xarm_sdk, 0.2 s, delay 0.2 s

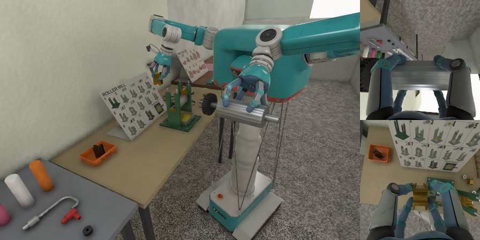R 398 -314 334, 22 -37 -90, -93 21 -31, 32, tips 0 -22 123, 24 0 123, 0 23 123, -23 0 122. L 519 258 382, 75 14 -64, -57 63 -52, 73, tips 0 44 123, 45 0 123, 0 -42 123, -43 0 123. Base. Camera 919 512 619, -53 -69 -49, -77 64 -6
right.set_servo_cartesian([398.0, -313.7, 334.1, -161.0, -17.1, -108.3])
right.set_gripper_position(212)
right.move_thumb(0.0, -21.9, 122.9)
right.move_index(23.6, 0.0, 122.6)
right.move_middle(0.0, 23.0, 122.7)
right.move_ring(-23.1, 0.0, 122.3)
left.set_servo_cartesian([519.2, 258.2, 381.7, -140.9, 33.9, -113.6])
left.set_gripper_position(492)
left.move_thumb(0.0, 44.3, 123.0)
left.move_index(44.7, 0.0, 122.9)
left.move_middle(0.0, -42.1, 123.0)
left.move_ring(-43.1, 0.0, 122.9)
base.move(0.0, 0.0, 0.0)

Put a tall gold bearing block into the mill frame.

right.set_servo_cartesian([397.9, -312.4, 335.6, -161.0, -17.2, -108.3])
right.set_gripper_position(114)
right.move_thumb(0.0, -1.0, 111.9)
right.move_index(-5.8, 0.0, 105.4)
right.move_middle(2.0, -6.0, 105.7)
right.move_ring(4.3, 0.0, 106.8)
left.set_servo_cartesian([517.9, 259.3, 384.3, -140.6, 33.6, -113.4])
left.set_gripper_position(392)
left.move_thumb(1.0, 23.3, 118.0)
left.move_index(8.7, 1.0, 110.9)
left.move_middle(10.0, -9.1, 112.0)
left.move_ring(-18.1, 1.0, 116.9)
base.move(-42.2, 4.0, -6.1)
